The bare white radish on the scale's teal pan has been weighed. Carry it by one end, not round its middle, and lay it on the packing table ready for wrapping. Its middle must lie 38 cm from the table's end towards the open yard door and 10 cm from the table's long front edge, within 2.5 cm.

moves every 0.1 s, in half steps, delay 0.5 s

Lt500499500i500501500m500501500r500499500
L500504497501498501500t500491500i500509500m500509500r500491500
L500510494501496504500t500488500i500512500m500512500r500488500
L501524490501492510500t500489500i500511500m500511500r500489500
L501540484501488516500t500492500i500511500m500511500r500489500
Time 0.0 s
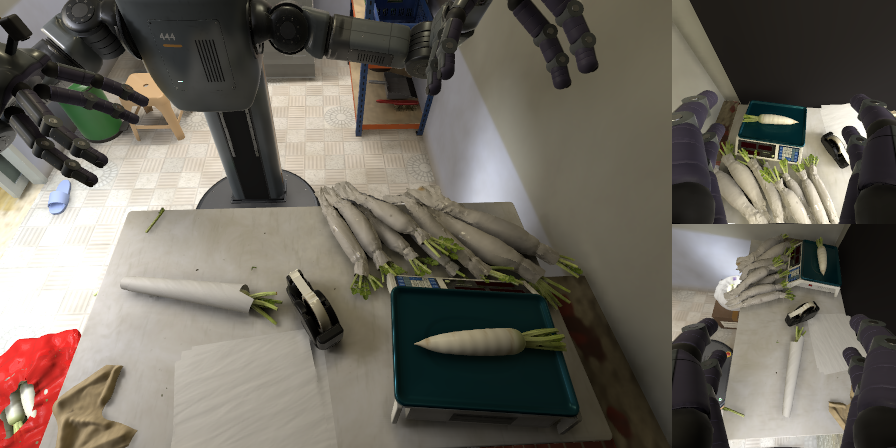C556 R408595354575566494506483402151t522413676i522587676m478587676r478413676e295631397 L549564350508553416400501491151t522588676i522412676m478412676r478588676e554618462

L503554477504484521500t500495500i500511500m500511500r500489500
L503562472507480524500t500495500i500511500m500511500r500489500
L501566470507478527500t500494500i500511500m500511500r500489500
L503568472506478525500t500493500i500511500m500511500r500489500
L503568472506478525500t500492500i500511500m500511500r500489500
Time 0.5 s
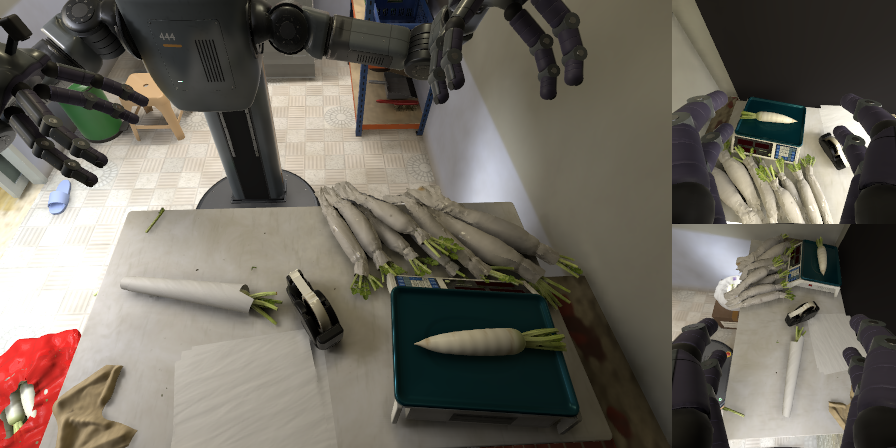C556 R408595354575566494506483402151t522413676i522587676m478587676r478413676e296631397 L550569348509555417401494485128t522574676i522426676m478426676r478574676e553621462

L504566470506478525500t500492500i500512500m500512500r500488500
L503566469507478527500t500491500i500510500m500510500r500490500
L503566469507478527500t500491500i500505500m500505500r500495500
L503564469506478525500t500491500i500503500m500503500r500497500
L503566469506478525500t500491500i500502500m500502500r500498500
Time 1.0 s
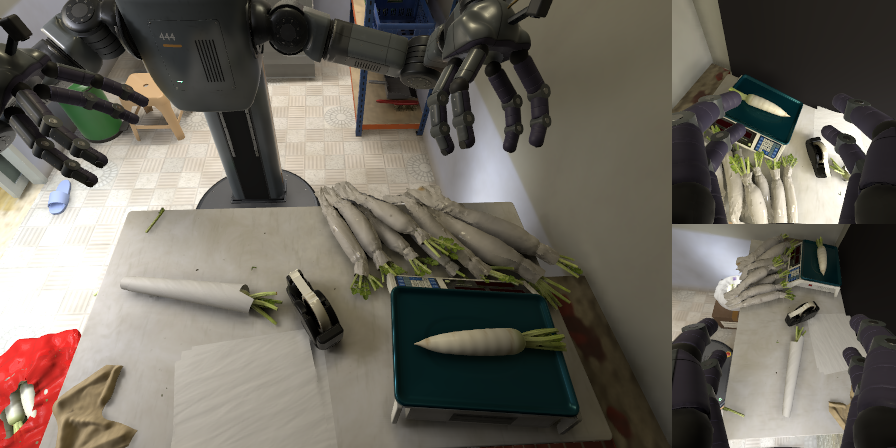C556 R408595354575566494506483402151t522413676i522587676m478587676r478413676e296631397 L551588340511562422410472465101t522564676i522443676m478443676r478557676e552626461

L501566470506480525500t500499499i500508499m500508499r500492499
L503564469506480525500t500489498i500521496m500521496r500479496
L501564467506478525500t500495499i500505499m500505499r500495499
L501564467506478525500t500498501i500493501m500493501r500507501e497504483
L501564465506478525500e494512477
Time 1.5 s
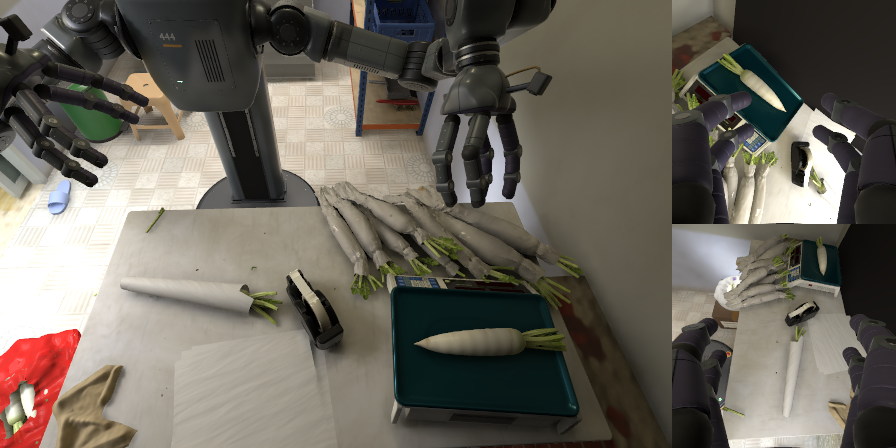C556 R408595354575566494506483402151t522413676i522587676m478587676r478413676e296631397 L551606331510570429430455445078t522550676i522453676m478453676r478547676e552628460

L501564465506478525500i500492501m500492501r500508501e491518472
L501564465506478525500t500501500
L501564465506478525500
L500562463506480525500
L500560463506480525500
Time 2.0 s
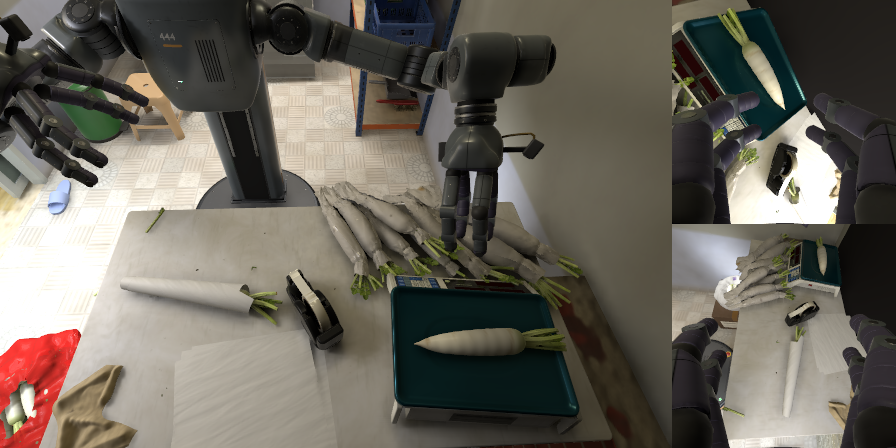C556 R408595354575566494506483402151t522413676i522587676m478587676r478413676e296631397 L552625323506576436456444430070t522545676i522456676m478456676r478544676e551629456

L499552467503480523500
L499542473503484517500
L500530480503490511500
L499518487501494507500
L500510494500496506500
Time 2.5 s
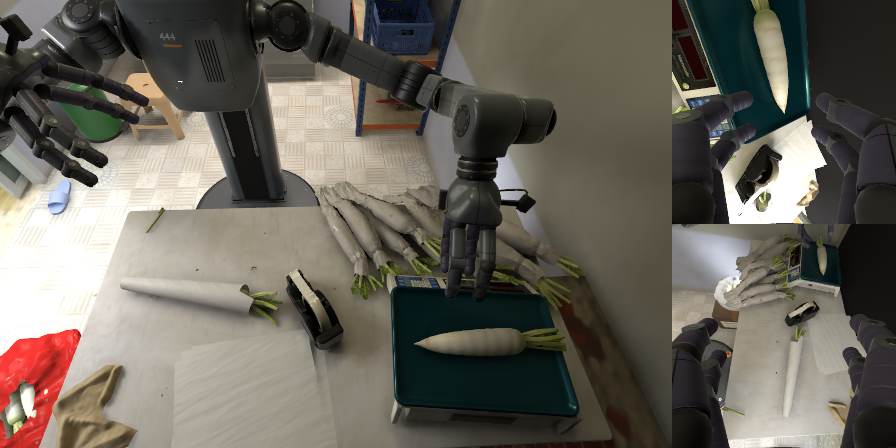C556 R408595354575566494506483402151t522413676i522587676m478587676r478413676e296631397 L552642313499581441485442420073t522546676i522454676m478454676r478546676e547635447

hold
L500500500
hold
Lt500499500i500501500m500501500r500499500
L499502496501500499500t500495500i500505500m500505500r500495500
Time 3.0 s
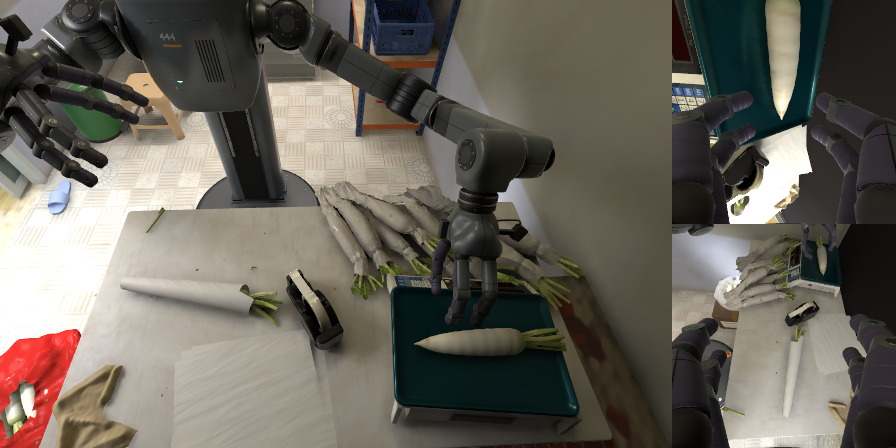C556 R408595354575566494506483402151t522413676i522587676m478587676r478413676e296631397 L551650308495582443500443418073t522546676i522454676m478454676r478546676e544639442

L499510490
L499522479506500500500t500495500i500505500m500505500r500495500
L499534467514500500500t500496499i500506499m500506499r500494499
L499542462520500500500t500488498i500518497m500518497r500482497
L497546463523500500500t500495499i500506499m500506499r500494499
L496542470517500500500t500502501i500497501m500497501r500503501
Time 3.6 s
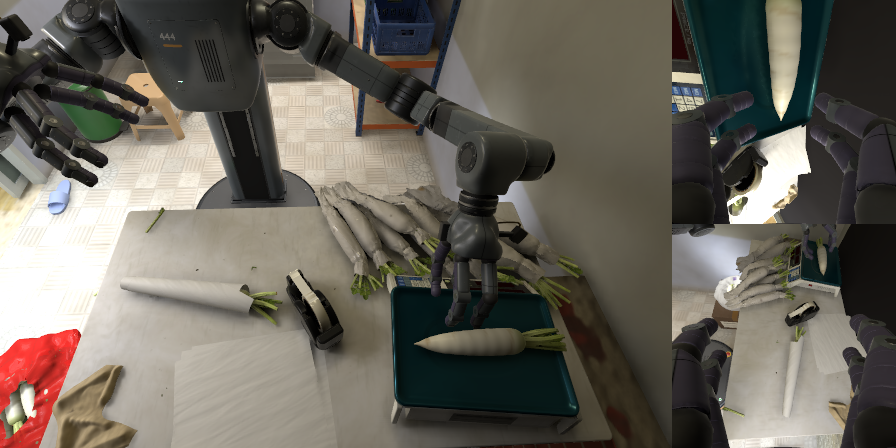C556 R408595354575566494506483402151t522413676i522587676m478587676r478413676e296631397 L551651307495582443500443418066t522543676i522457676m478457676r478543676e544639441

L497536477i500491502m500491502r500509502
L500528486501500499500
L499516493t500499500i500501500m500501500r500499500
L499510496t500490500i500510500m500510500r500490500
L499508499t500488500i500512500m500512500r500488500
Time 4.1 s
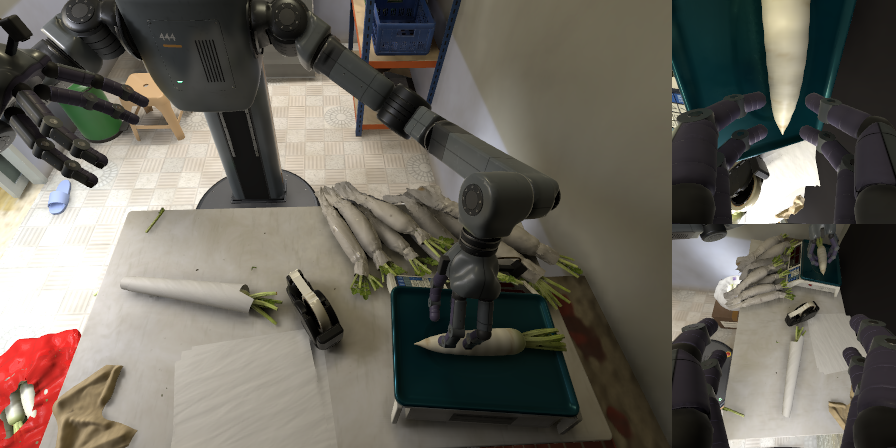C556 R408595353575566494506483402151t522413676i522587676m478587676r478413676e296631397 L550663298494591458500458409049t522535675i522467675m478467675r478533675e537637425

L500506500t500488500i500512500m500512500r500488500
Lt500487500i500512500m500512500r500488500
Lt500494498i500508498m500507498r500493498
Lt500484493i500523491m500519492r500481492
Lt500474487i500538482m500530484r500470484
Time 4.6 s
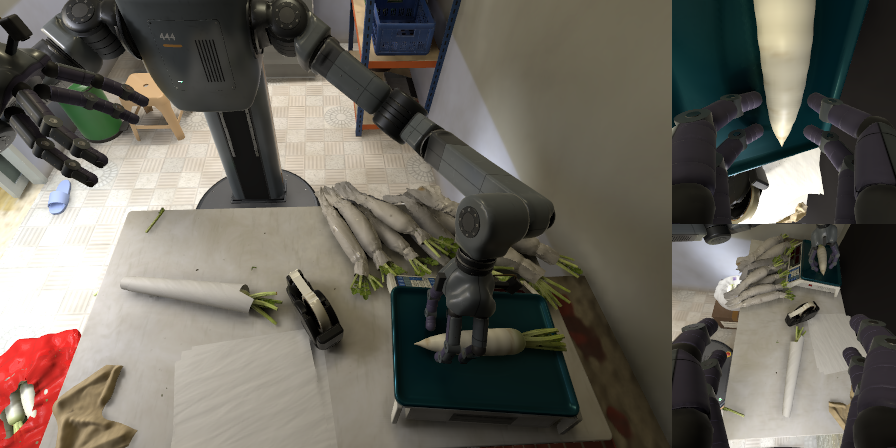C556 R408595354575566494506483402151t522413676i522587676m478587676r478413676e296631397 L550668296495591459499459409042t522531676i522469676m478469676r478531676e535638423

Lt500470487i500539481m500530485r500471485
Lm500527487r500474487
L500494500e496504496
L500484500i500539481
L496466501m500526488
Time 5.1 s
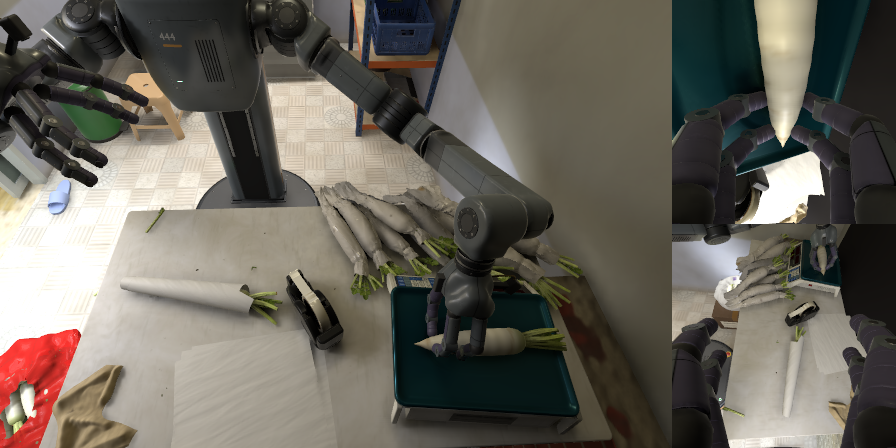C556 R408595354575566494506483402151t522413676i522587676m478587676r478413676e295631397 L550668295495591458499458409034t522527676i522474676m478482673r478517672e535638423

L490444507497498500500
L484442513496498499500
L480458514494500497500
L486478509
L493492504
hold
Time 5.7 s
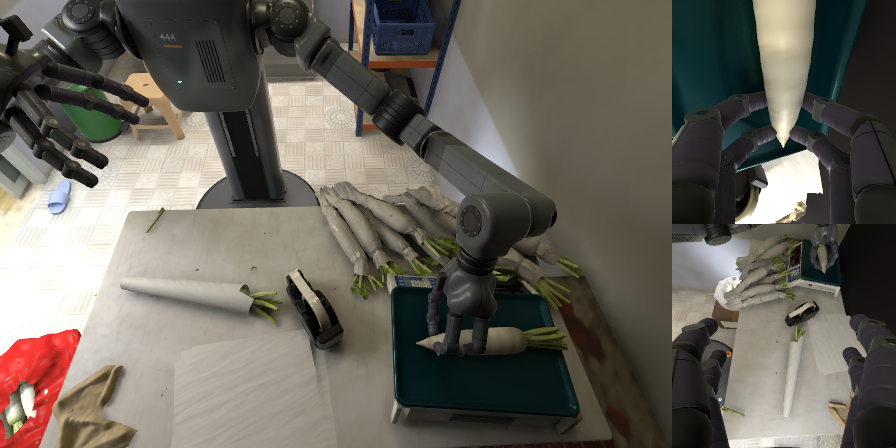C556 R408595353575566494506483402151t522413676i522587676m478587676r478413676e296631397 L550663296494591458500458409034t522527676i522473676m478482673r478517672e535637422

hold
L500496500499500499500
hold
L497496503
L489492509497500497500t500471487i500540480m500525489r500474488
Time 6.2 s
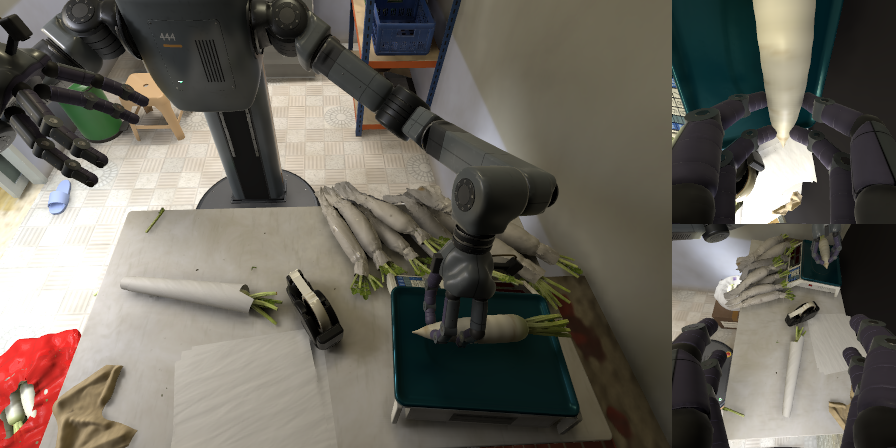C556 R408595353575566494506483402151t522413676i522587676m478587676r478413676e296631397 L547656298495589456500456410034t522527676i522473676m478482673r478517672e537637425

L475484517493500499500
L451480533490500499500
L429476545487500499500e520522559
L415480554487500499500e519522564
L408486555489500500500
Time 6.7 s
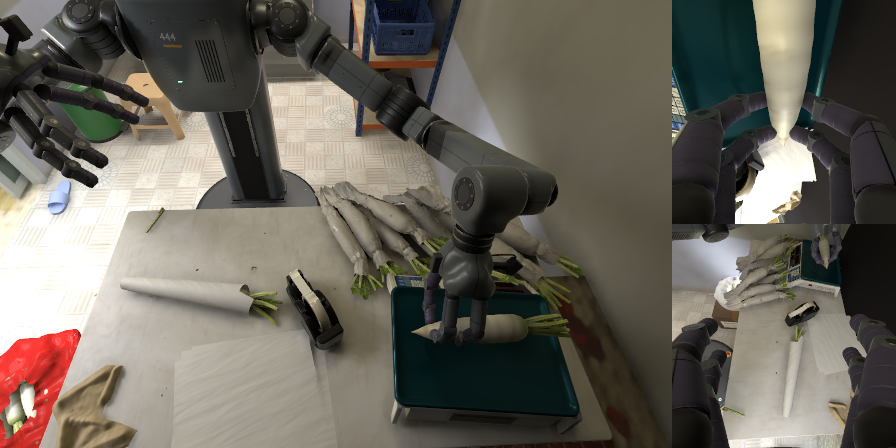C556 R408595353575566494506483402151t522413676i522587676m478587676r478413676e296631397 L545655298495589454500454411034t522527676i522473676m478482673r478517673e538638426

L405490555492500500500
L405492558
L405494558
L407496557500500500500e501506518
L408498555
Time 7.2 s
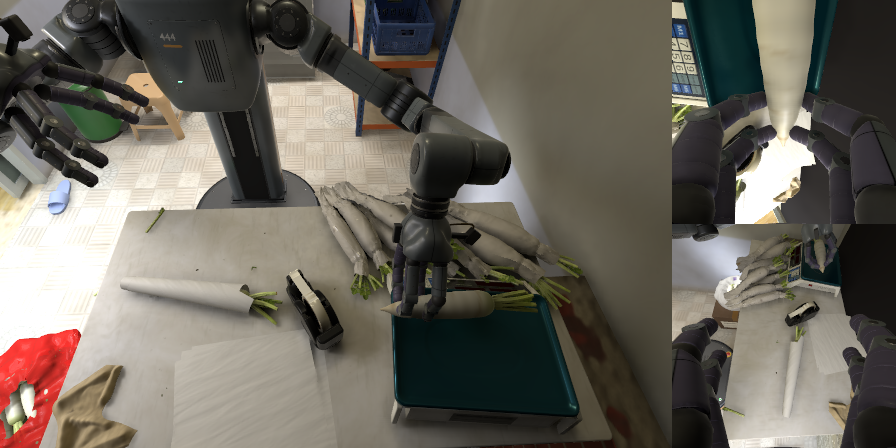C556 R408595354575566494506483402151t522413676i522587676m478587676r478413676e296631397 L526650310496583444501444417034t522527675i522473676m478482673r478517673e543642441

L407500557m500524490
L407500557
L407500557501500499500
L407504557e490516484
L407504557
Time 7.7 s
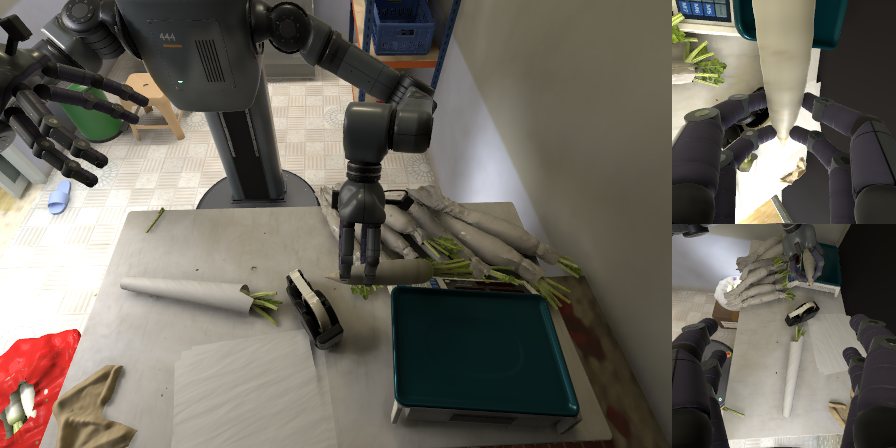C556 R408595354575566494506483402151t522413676i522587676m478587676r478413676e296631397 L501650326496581442501442418034t522527675i522473676m478482673r478517673e545643450

L405506555
L407508554
L408510555
L408512555503500500500
L408516555e473504445
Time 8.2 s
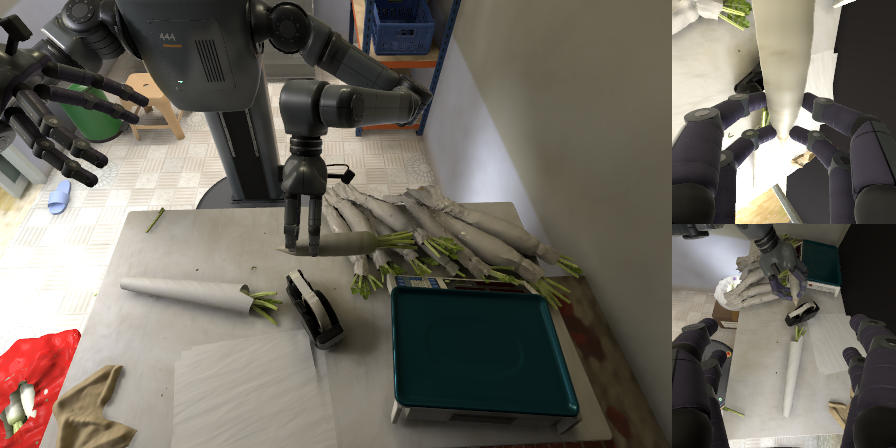C556 R408595354575566494506483402151t522413676i522587676m478587676r478413676e296631397 L475651342496582442501442418034t522527675i522473676m478482673r478517673e543646447

L407520554504500499500e484482436
L411528553507500499500e480472429
L414538553508502500500e476476434
L422552547508502500500i500541479m500523491r500475488e476478442
L432564540511502500500e476484451
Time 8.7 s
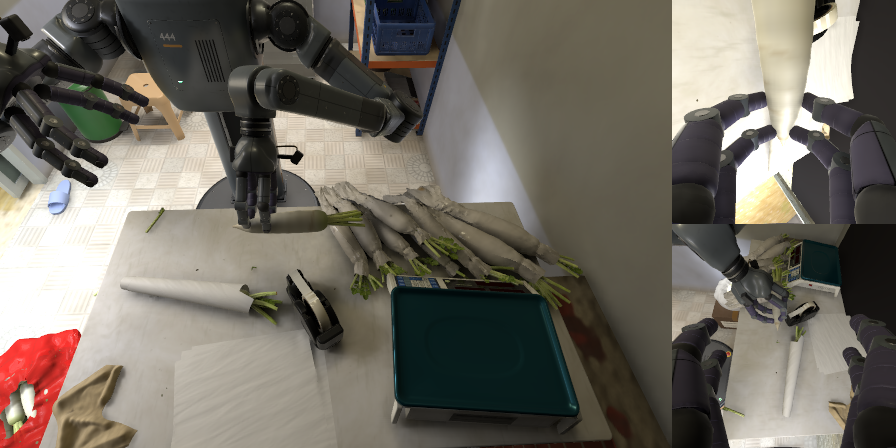C556 R408595354575566494506483402151t522413676i522587676m478587676r478413676e296631397 L449654357496582443502443418034t522527675i522473676m478482673r478517673e536650436

L452578528513500499500e480504475
L472584517513500499500e487524499
L486578511511502500500
L494566506510502501500
L499552501508500500500
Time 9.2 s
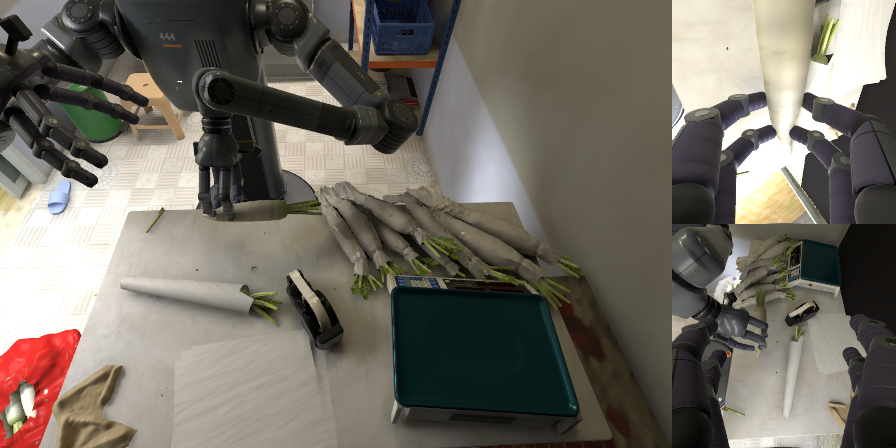C556 R408595354575566494506483402151t522413676i522587676m478587676r478413676e296631397 L427667370496586449501449414034t522527675i522473676m478482673r478517673e529644419

L500538500
L500524500
L500514500501502499500
hold
hold
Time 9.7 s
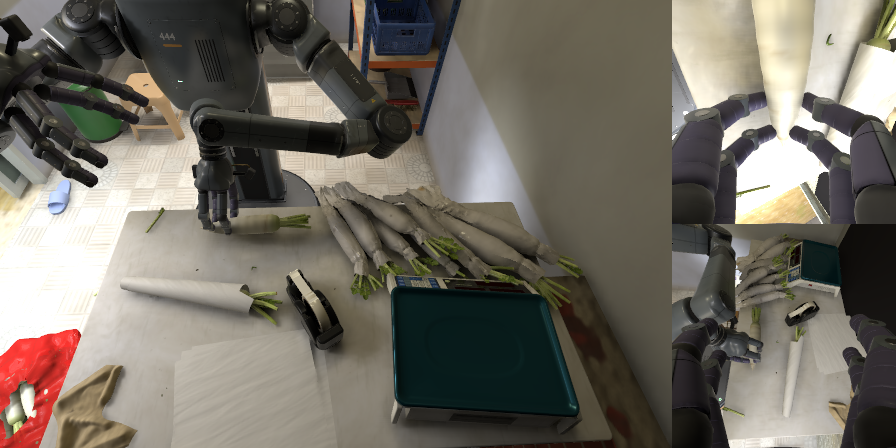C556 R408595354575566494506483402151t522413676i522587676m478587676r478413676e295631397 L423688373496590457502457410034t522527675i522473676m478482674r478517673e528650421

Lt499472488i501539480m501521492r501476489
L501498501500500500500t500486495i500520492m500510496r500488495
L501496501t500501500i500500501m500501500r500501500
L500494500t500502500i500499500m500499500r500502500
L500494500t500503500i500498500m500498500r500503500
L500494500t500503500i500497499m500496500r500504500
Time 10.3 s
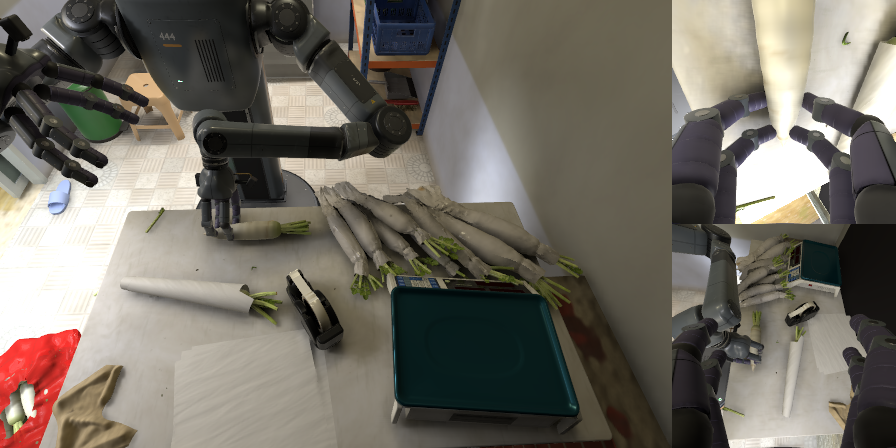C556 R408595354575566494506483402151t522413676i522587676m478587676r478413676e295631397 L423692373496591458501458409034t522527675i522473676m478482674r478517673e528650422

L499494501t500508500i500492499m500486501r500513501
L499492504t500516501i500484500m500478502r500523503
L501486507t500521500i500479500m500472501r500528502
L501470510497500500500t500515500i500484500m500479501r500522501
L501456516494498500500i500491500r500513500
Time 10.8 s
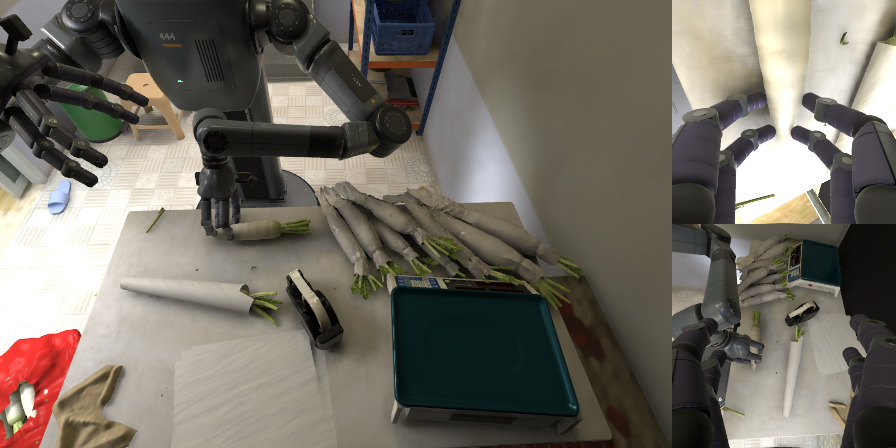C556 R408595354575566494506483402151t522413676i522587676m478587676r478413676e295631397 L423690373496591458501458409040t522530676i522470676m478480674r478519673e528650422

L501440516494498500500
L500428514494500500500m500498500e497470472
L500422508e498446459
L501420501e501430456
L500426497e500426460
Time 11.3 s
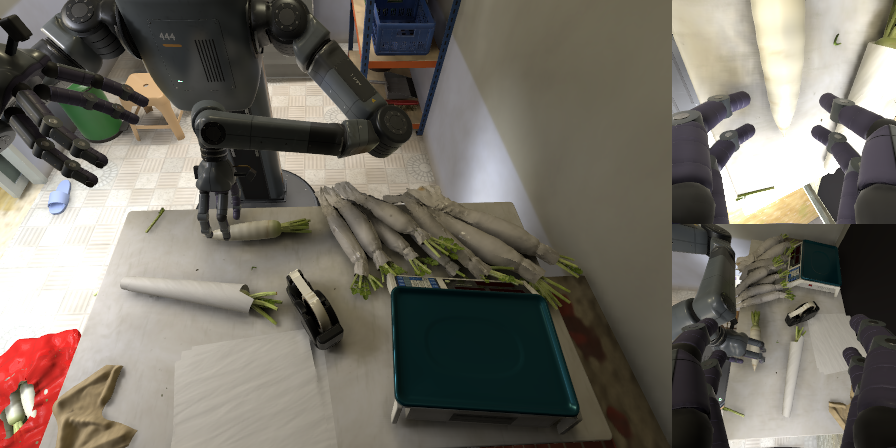C556 R408595354575566494506483402151t522413676i522587676m478587676r478413676e295631397 L423684375496590456501456410083t522552676i522449676m478450676r478550675e528649421

L499438496499500499500e501428467
L499456496497500500500e504446482
L500474497e500468492
L501488499e500486497
hold
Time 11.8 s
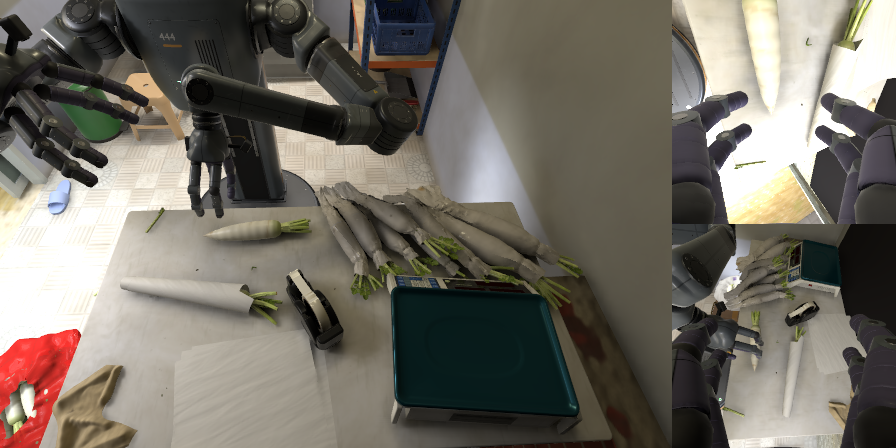C556 R408595354575566494506483402151t522413676i522587676m478587676r478413676e296631397 L423663377496589454502454411084t522552676i522448676m478448676r478551676e528634411

hold
L500500500
hold
hold
hold
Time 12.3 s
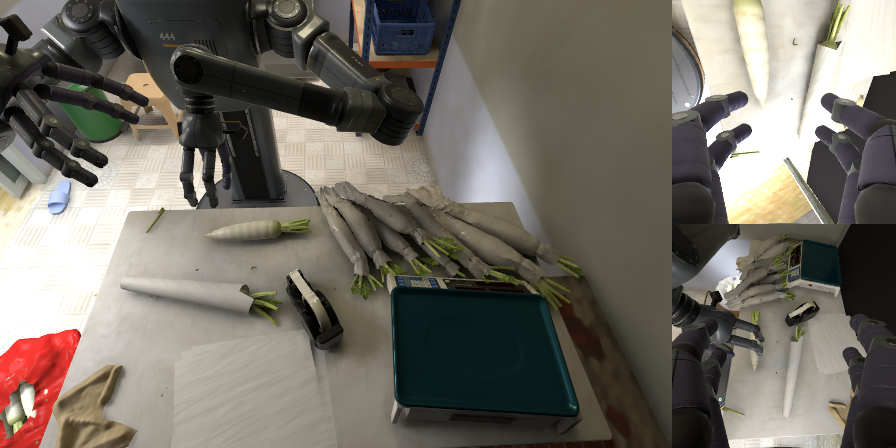C556 R408595354575566494506483402151t522413676i522587676m478587676r478413676e295631397 L423656376496588453502453412084t522552676i522448676m478448676r478551676e528626409

hold
hold
hold
hold
hold
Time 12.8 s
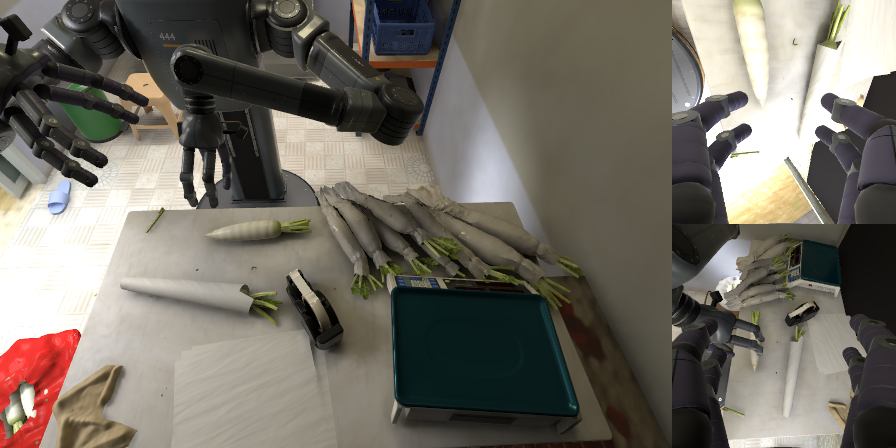C556 R408595354575566494506483402151t522413676i522587676m478587676r478413676e295631397 L423656376496588453502453412084t522552676i522448676m478448676r478551676e529626409

hold
hold
hold
hold
hold
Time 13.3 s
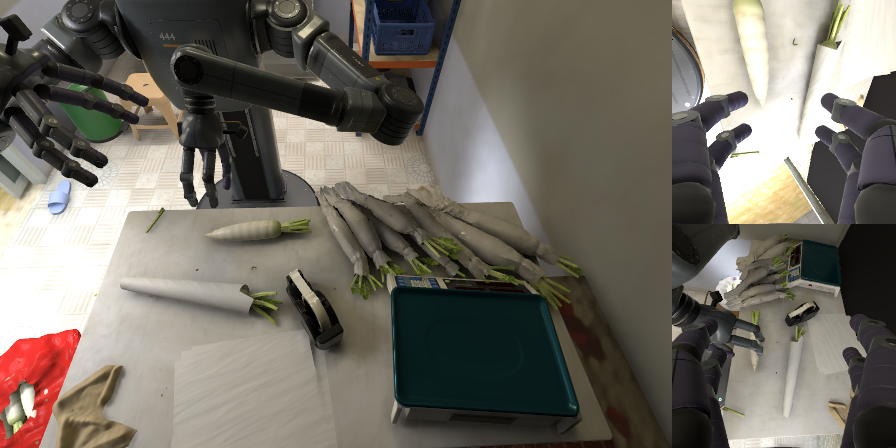C556 R408595354575566494506483402151t522413676i522587676m478587676r478413676e295631397 L423656376496588453502453412084t522552676i522448676m478448676r478551676e529626409

done
